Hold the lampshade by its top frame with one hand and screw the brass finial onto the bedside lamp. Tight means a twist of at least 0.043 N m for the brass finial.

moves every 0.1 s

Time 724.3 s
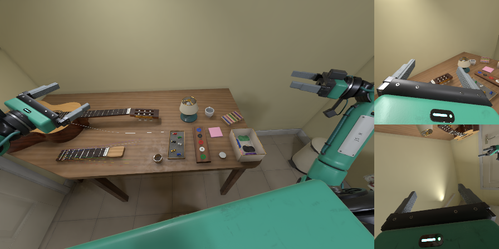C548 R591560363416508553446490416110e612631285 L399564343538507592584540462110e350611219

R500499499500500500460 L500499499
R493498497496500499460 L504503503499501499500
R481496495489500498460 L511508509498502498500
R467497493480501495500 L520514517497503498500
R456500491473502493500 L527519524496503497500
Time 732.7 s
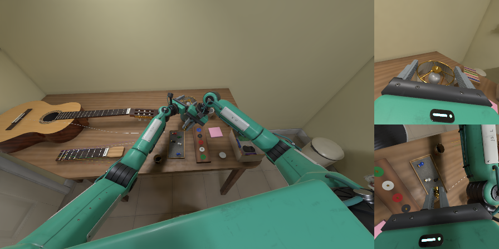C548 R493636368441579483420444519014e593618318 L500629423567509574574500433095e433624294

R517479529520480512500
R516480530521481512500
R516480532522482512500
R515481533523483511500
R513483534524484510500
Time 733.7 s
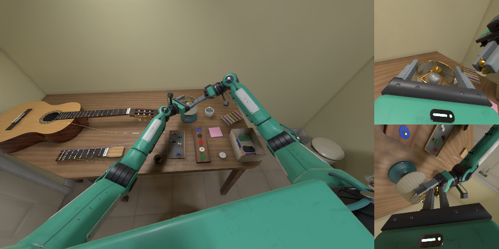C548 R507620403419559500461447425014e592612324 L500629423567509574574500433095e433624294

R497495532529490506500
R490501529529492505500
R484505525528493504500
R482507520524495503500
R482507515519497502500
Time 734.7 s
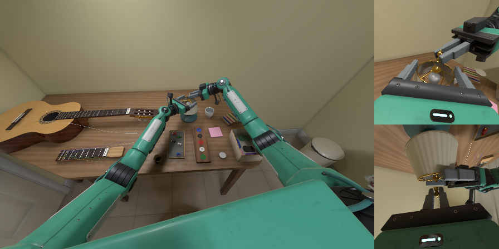C548 R498623421413545518479500402014e580615326 L500629423567509574574500433095e433624294

hold
hold
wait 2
R498501498
R497503497
R496504497
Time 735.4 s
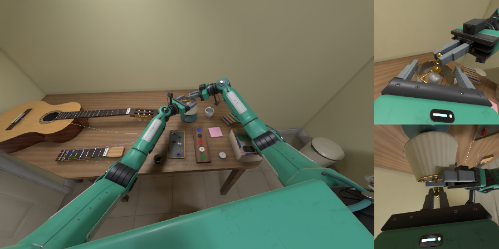C548 R498624421412545518479500402014e580615326 L500629423567509574574500433095e433624294

R497504498
R498503498
R499503498
R499503499
R499503499500501500500
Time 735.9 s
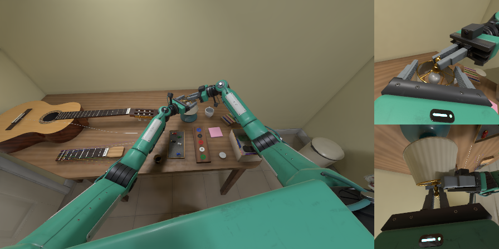C548 R497626421412545519479500402014e579616325 L500629423567509574574500433095e433624294

R499501499500508500500
R500501500500514500500
R500499499500511500500
R500497499
L499499499
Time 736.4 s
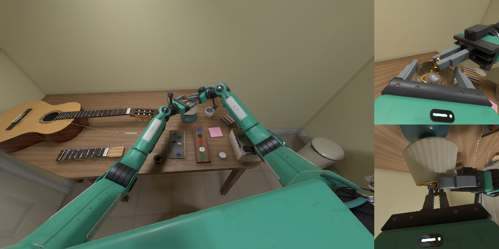C548 R497626421416545530466500406013e583619322 L500629423567509574574500433095e433624294

R499497499
hold
hold
R499497499501500500520
hold
hold
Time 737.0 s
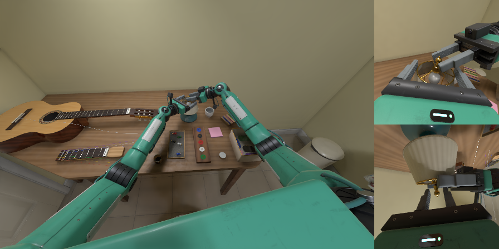C548 R497626421416545531466500406033e583619322 L500629424567509574574500433095e433624294

hold
R500500498500499497500
R500500498500496493500
R499499499500493487500
R499499499500489482500
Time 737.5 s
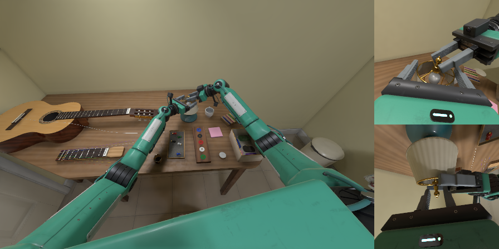C548 R497626421420555525473504404033e583615325 L500629424567509574574500433095e433624294

R499500499501487479500
R500500499501487478500e483472523
R500500498501487477500
R500499498500487477500
R501499499501488478500
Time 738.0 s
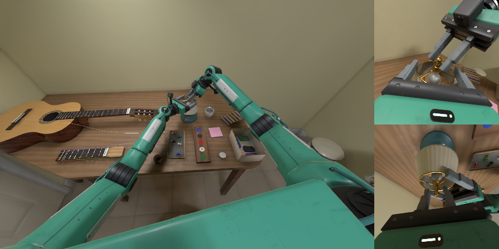C548 R497627421444583509500511401033e576600336 L500629423567509574574500433095e434624294

R501499499501488478500
R500499498501487478500
R500498499500487477500
R500499498500487477500
R500499498501487478500
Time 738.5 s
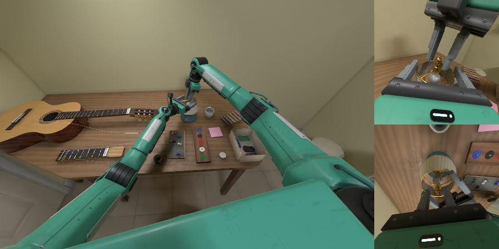C548 R498627421480598501528506404033e563586344 L500629423567509574574500433095e434624294

R500499499501488480500
R501498499501491484500
R500498498501494489500
R500499498
hold
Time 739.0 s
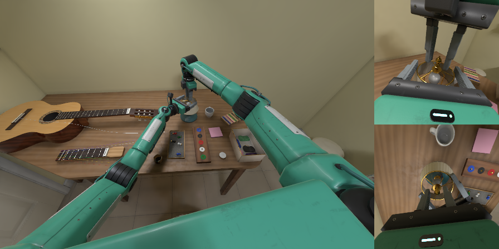C548 R498627421500600500540500408033e554580346 L500629423567509574574500433095e434624294

hold
hold
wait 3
R500499499500500500494
hold
R499499498500500500494
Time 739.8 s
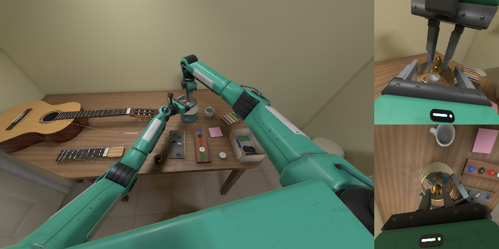C548 R498627421500600500540500408021e554579346 L500629423567509574574500433095e434624294

hold
R500499498500500500494
hold
R500498500500500500494
hold
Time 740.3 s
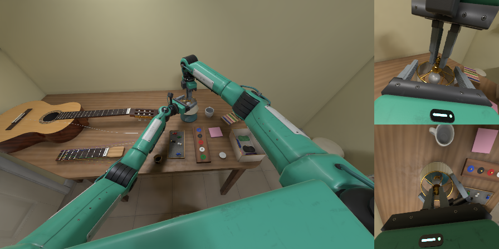C548 R498627421500600500540500408014e554580346 L500629424567509574574500433095e434624294

hold
hold
R499499499501512500495
R499499499501532500500
R499499499500547500500
R499499500500552501500e491506498
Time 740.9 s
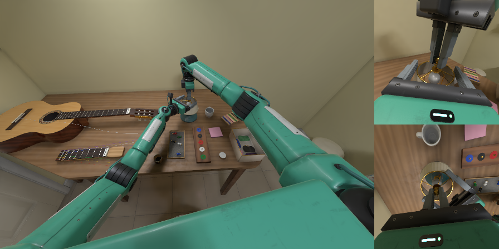C548 R498627421500600500512500401013e554580346 L500629423567509574574500433095e434624294

R499499499501553501500
R499499499501553501500
R499499499500553500500
R499499499500553500500
R499499499500553501500
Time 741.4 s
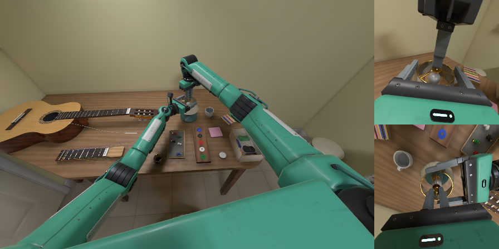C548 R498627421501600500419500441013e552583345 L500629423567509574574500433095e434624294

R499499499501553501500e491506498
R499499499501553501500
R498499498500552501500
R498499498500552501500
R498499498500553501500
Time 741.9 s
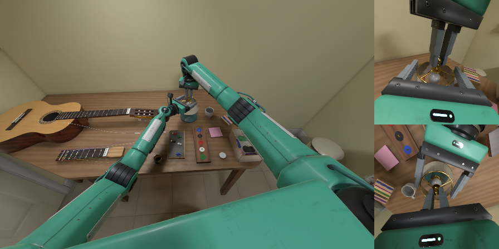C548 R498627421500600500402500522013e550586344 L500630423567509574574500433095e434624294

R498499499500553501500
R498499499500553501500
R498499499501553501500
R498499499501553500500
R498499499500552501500e497496502 L500499498
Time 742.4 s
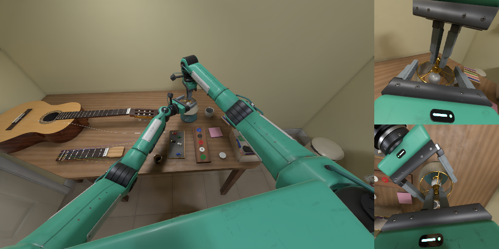C548 R499627421500600500471500596013e548589343 L500630424567509574574500433095e434624294

R497499499500552501500
R498500499500553501500
R497499499501553501500
R498499499501541501500 L500499498
R498500499500521501500
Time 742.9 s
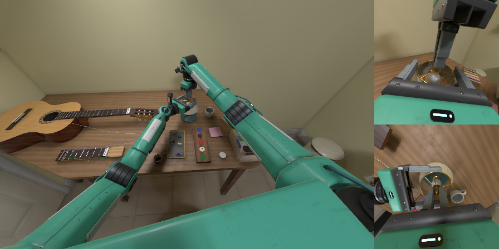C548 R498627421500600500557500582013e547589343 L500629424567509574574500433095e433624294

hold
hold
R498499500501500500510
R498499500501500500509
hold
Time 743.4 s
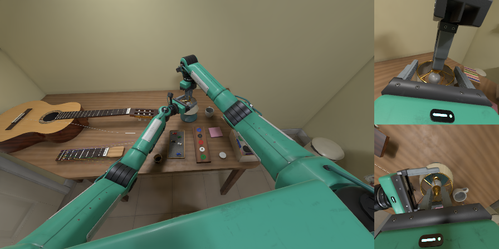C548 R498627421500600500561500579022e547589343 L500629423567509574574500433095e434624294

hold
R500499498500496500500
R500499498500477500500
R500499498500456500500
R500499499500446499500
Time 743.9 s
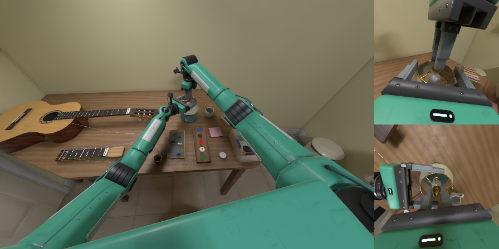C548 R498627421500600500533500594022e548588343 L500629423567509574574500433095e434624294

R500499499500444499500
R500498499500443499500
R500499498500443500500
R500499498500443500500
R500499498500444499500e498495501
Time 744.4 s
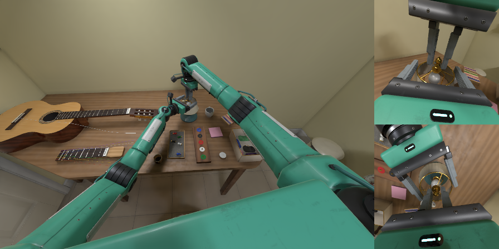C548 R498628421500600500436500577022e551584345 L500629423567509574574500433095e433624294

R499498499500444499500
R499499498500443500500
R500498499500443500500
R501499499500444499500
R500499499500444499500
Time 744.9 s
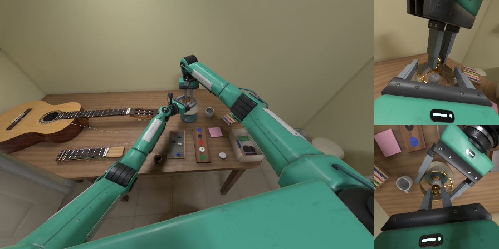C548 R498628421500600500401500485022e553582346 L500629423567509574574500433095e433624294

R499499498500443500500
R500499498500443500500
R500499498500443500500e498497501
R500498499500444500500
R499499499500444500500
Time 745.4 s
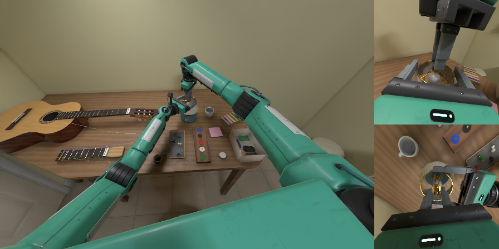C548 R498628421500600500462500408022e554579346 L500629423567509574574500433095e433624294

R500498499500443499500
R500499498500443499500
R500499498500444500500
R500499499500444500500
R500499499500443499500e495497500
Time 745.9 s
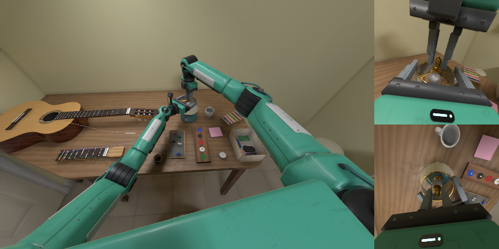C548 R498628421500600500559500419022e556576347 L500629423567509574574500433095e433624294

R499498498500443499500
R499499498500443499500
R500499499500443500500
R500499498500444499500
R499499498500448499500
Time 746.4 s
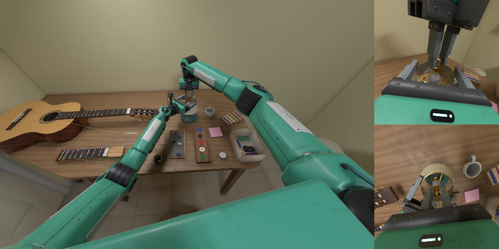C548 R498628421500600500600500509022e556574347 L500629423567509574574500433095e433624294

R499498499500466500500
R500499499500487500500
hold
hold
R499499498500500500494
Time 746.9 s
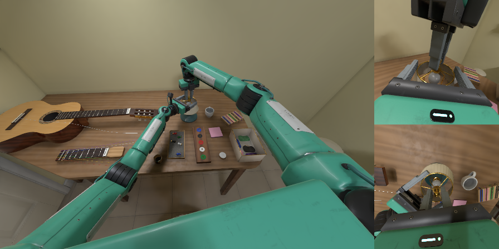C548 R498628421500600500592500538022e556573347 L500629423567509574574500433095e433624294

hold
hold
R500498498500500500494
hold
R500498498500500500495
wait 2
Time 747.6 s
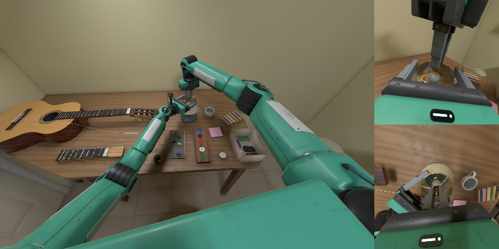C548 R498628421500600500592500539013e557573347 L500629423567509574574500433095e433624294

R499498498500504500500
R499498498500523500500
R499498498500543500500e493505498
R499498498500554501500
R499498498500556501500
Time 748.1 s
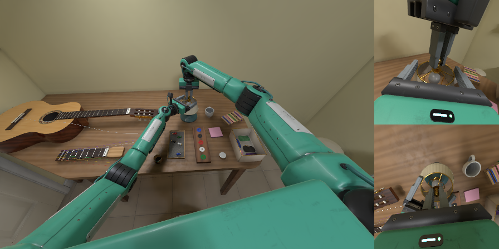C548 R498628421500600500599500488013e556575347 L500629423567509574574500433095e433624293

R499498498500557501500
R498499498501557501500
R498499498501556501500
R498499499500556501500e491505499
R498499499500557501500
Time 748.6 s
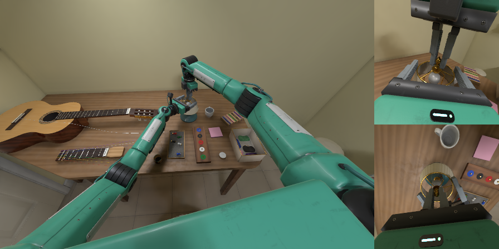C548 R499628421500600500550500413013e555577347 L500629423567509574574500433095e433624294

R497499499501557501500
R498499499501556501500
R498499499500556501500
R498499499500557501500e491507498
R498499499501557501500
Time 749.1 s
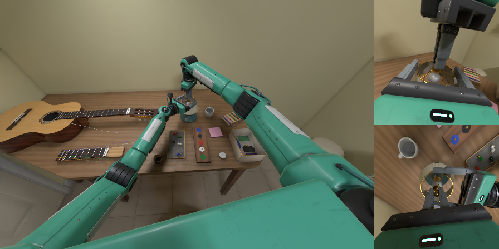C548 R498628420500600499443500418013e554580346 L500629424567509574574500433095e433624294

R498499500501556501500
R498499500501556500500
R498499500500557500500
R498499500501557501500
R499499500501556501500
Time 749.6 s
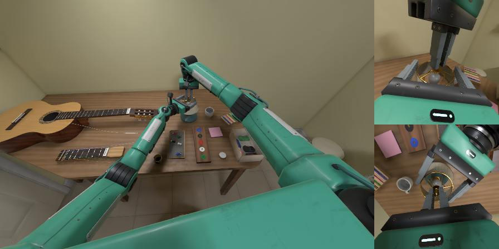C548 R498628420501600500400501507013e553582346 L500629424567509574574499433095e434624294

R499499500501556501500e491506498
R499499500501557501500
R499499500501557501500
R500499500501556501500
R500499500500556501500
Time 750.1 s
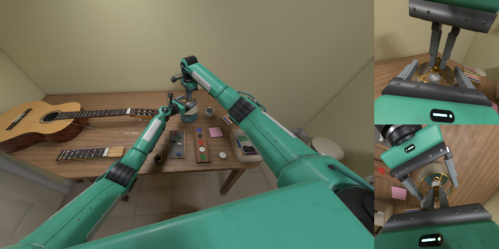C548 R498628420500600500454500589013e551586344 L500629423567509574574500433095e434624294

R500499500500557500500
R500499499500557500500e488505498
R500499499501557500500
R500499499501553501500
R500499499500534501500
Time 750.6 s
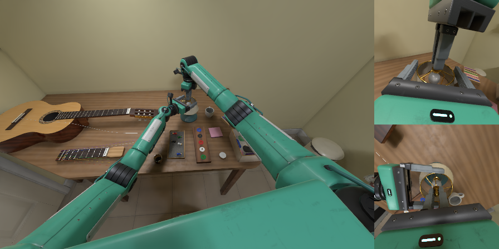C548 R498628421500600501551499586013e548589343 L500629423567509574574500433095e434624294

hold
hold
hold
R500499499500500500510
R500499499500500500509
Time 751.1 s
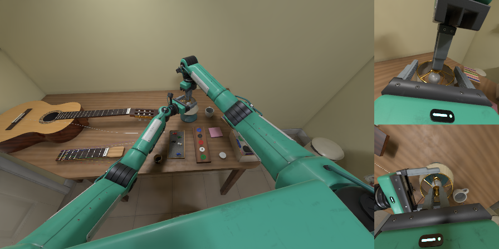C548 R498628421500600500560500580023e547589343 L500629423567509574574500433095e434624294

hold
hold
R500499498500488500500
R500499498500466499500
R500498499500450499500
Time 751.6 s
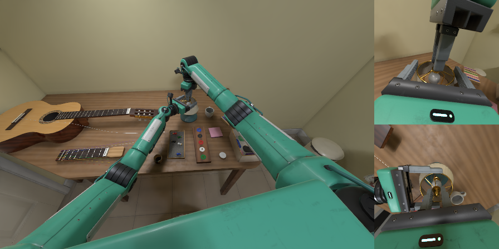C548 R498628421500600500542500591022e548588343 L500629423567509574574500433095e433624294

R500498499500444499500
R500498499500443500500
R500499498500443500500e500495502
R500499498500444500500
R499499498500444499500
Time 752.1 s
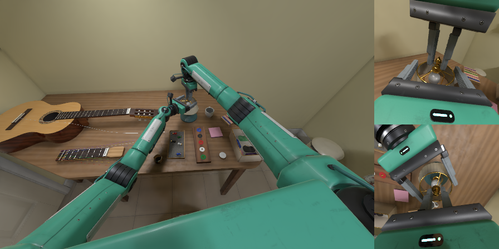C548 R498628421500600500444500583022e551586344 L500629423567509574574500433095e433624294

R500498499500443499500
R499498499500443500500
R500498499500444500500
R500499498500444500500
R500499499500443500500
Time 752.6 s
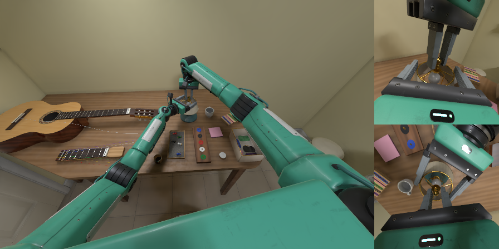C548 R498628421500600500400500495022e553582346 L500629423567509574574500433095e433624294

R500498499500443500500e497496501
R500498498500444499500
R500499498500444499500
R500499499500443500500
R500499499500443500500
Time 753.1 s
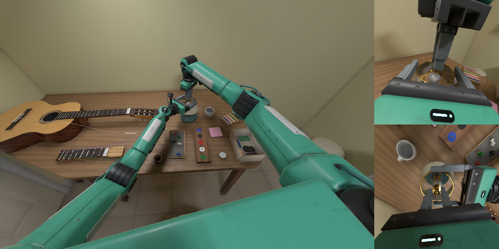C548 R498628421500600500453500412022e554579346 L500629423567509574574500433095e433624294

R499498498500444500500
R499498498500444499500
R500499498500443499500
R500499499500443500500e497498500
R500498499500444500500
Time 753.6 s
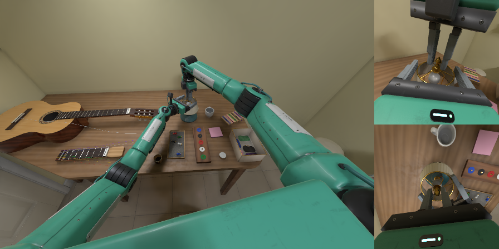C548 R498628421500600500551500414022e555577347 L500629423567509574574500433095e433624294

R500498499500444499500
R500498499500443499500
R500499498500443499500
R500499498500444500500
R499499498500444500500
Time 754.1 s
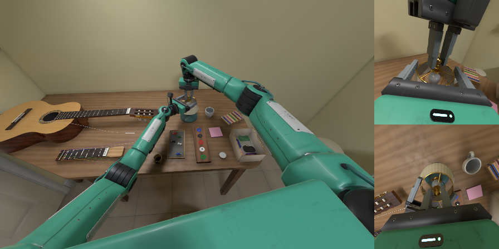C548 R498628421500600500600500499022e557574347 L500629423567509574574500433095e433624294

R500499499500456499500
R500499499500477499500
hold
hold
hold
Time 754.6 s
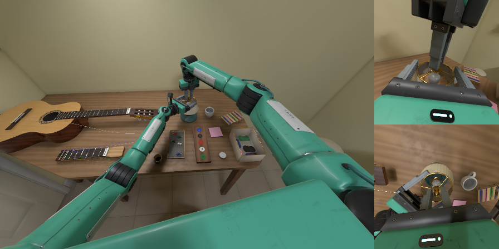C548 R498628421500600500592500539022e557573348 L500629423567509574574500433095e433624294

R499499498500500500494
hold
R500499498500500500494
hold
R500498498500500500495
hold
